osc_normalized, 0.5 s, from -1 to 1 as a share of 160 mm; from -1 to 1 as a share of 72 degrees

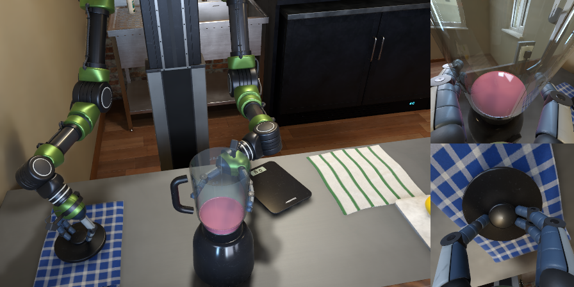R 601 -351 46, -1 -1 -100, -42 -91 1, 42, tips 0 -30 145, 12 30 146, -12 29 146. L 731 51 245, 88 -43 -18, -44 -90 0, 121, tips 0 67 146, 12 -73 147, -12 -70 147. Camera 1385 -51 892, -80 11 -59, 16 99 -3

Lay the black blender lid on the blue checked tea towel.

[0.000, -0.001, 0.000, 0.000, 0.000, 0.000, 0.21, 0.000, -0.163, 0.040, 0.000, 0.155, 0.039, 0.000, 0.143, 0.033, 0.000, -0.001, 0.000, 0.000, 0.000, 0.000, -0.69, 0.000, 0.000, 0.000, 0.000, 0.000, 0.000, 0.000, 0.000, 0.000]
